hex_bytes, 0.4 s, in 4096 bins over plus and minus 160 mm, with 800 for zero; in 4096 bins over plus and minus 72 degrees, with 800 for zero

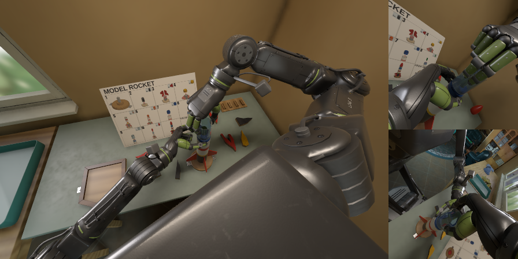R 31 374 263, 3 100 2, -82 3 -57, 41, tips 16 17 124, 23 73 126, 6 73 125, -10 43 56, -22 42 51. L 27 444 267, 96 21 16, 17 0 -99, 43, tips 15 -16 124, 24 -75 125, 6 -74 125, -10 -43 56, -22 -41 50. Base. Camera 674, 0 83 55, 100 0 0

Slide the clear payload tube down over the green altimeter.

8037BD7FF77C80380EB98800800800800800800800800800800800800800800800801801805800800800B5680D7F57FB800800800800800800800800800800800800800800800
